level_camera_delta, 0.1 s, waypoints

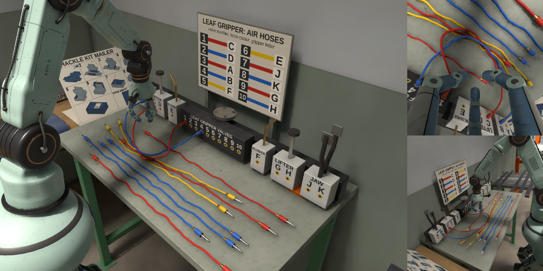R -215 611 1067, 1 100 1, -76 0 65, 30, tips 0 -23 146, 20 12 147, -20 12 147. Base. Camera 752, 0 54 84, 100 0 0

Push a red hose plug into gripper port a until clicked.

R500501501500500499501i500500500m500499500 B507507500
